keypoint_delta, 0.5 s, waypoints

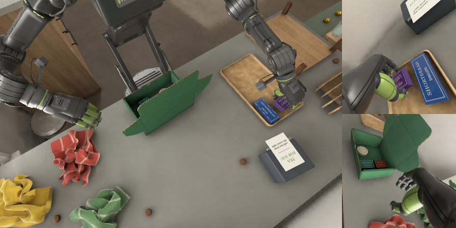R -312 567 244, 8 100 0, 98 -8 -19, 41, tips 15 19 124, 21 75 125, 4 75 125, -13 76 122, -27 78 109. L 409 701 337, 14 98 12, -64 -1 77, 28, tips 15 -17 124, 15 -76 126, 6 -44 65, -9 -41 57, -21 -40 52. Base. Camera 741, -6 92 39, 100 6 0

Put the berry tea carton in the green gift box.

R500499501504501499495501501t500500500m500500500r500500500l500500500 L406450546527500482489500494t501485498i502515498m500499498r499497498l500498498 B500500500
